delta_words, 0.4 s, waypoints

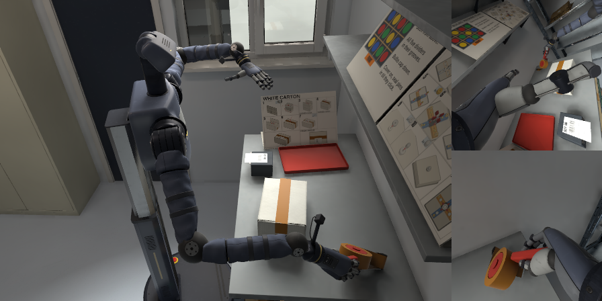R 331 945 679, 52 70 48, 68 -1 -73, 16, tips 14 33 125, 22 63 125, 4 65 125, -12 57 121, -26 58 108. L 83 672 1430, 15 96 -23, -52 28 81, 96, tips 123 -4 33, 27 -144 97, 4 -154 102, -17 -144 98, -39 -123 85. Base. Camera 1095, -4 57 82, 100 8 0

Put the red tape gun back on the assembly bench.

R left 6 down 52 near 4 tipaway 1 tipleft 1 close 15t508545475i498478491m500485494r500502501l499502501 L left 1 near 1 tipaway 0t500500500i500501501m500501501r500500500l500500500 B500500500
